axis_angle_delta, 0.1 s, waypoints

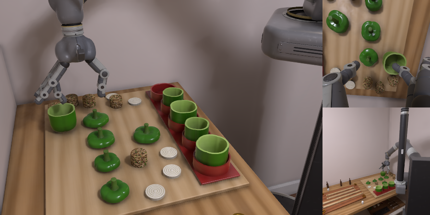R 639 334 121, -9 11 -99, 71 71 1, 91, tips 0 -58 176, 30 123 159, 0 56 178, -30 123 159. Base. Camera 62 1021 569, 36 -79 -50, -91 -41 -1

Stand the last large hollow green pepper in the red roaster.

position: 4.3 3.6 -0.3; rotation: 0.55 -0.82 0.16 1.0; gripper: 9.1; thumb: 0.0 0.0 0.0; index: 0.0 0.3 -0.3; middle: 0.0 0.0 0.0; ring: 0.0 0.3 -0.3
base: 0.0 0.0 0.0
